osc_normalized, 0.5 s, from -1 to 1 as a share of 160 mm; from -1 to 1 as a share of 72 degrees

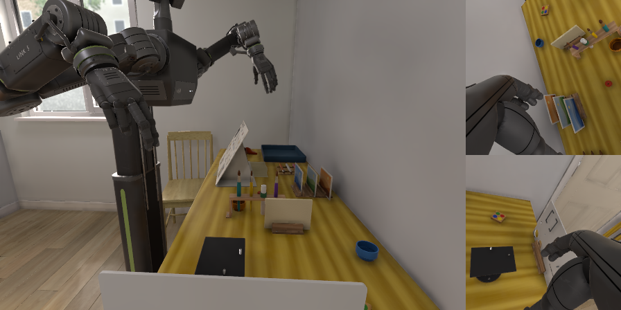R 232 -487 336, 3 23 -97, 84 -54 -10, 80, tips 13 -7 104, 20 83 105, 5 86 105, -8 34 56, -18 33 51. L 402 101 440, 6 47 -88, -56 74 36, 81, tips 13 10 103, 18 -89 104, 3 -90 105, -11 -90 102, -24 -88 86. Base. Camera 472 -848 406, -19 95 -25, 98 19 0

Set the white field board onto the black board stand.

[0.388, -0.330, -0.119, -0.041, 0.039, -0.211, 0.14, 0.001, 0.121, 0.002, -0.001, -0.117, 0.000, 0.000, -0.121, 0.000, 0.000, 0.000, 0.000, 0.000, 0.000, 0.000, 0.001, 0.000, 0.000, 0.000, 0.000, 0.000, -1.00, 0.000, 0.000, 0.000, 0.000, 0.000, 0.000, 0.000, 0.000, 0.000, 0.000, 0.000, 0.000, 0.000, 0.000, 0.000, 0.000, 0.000, 0.000]
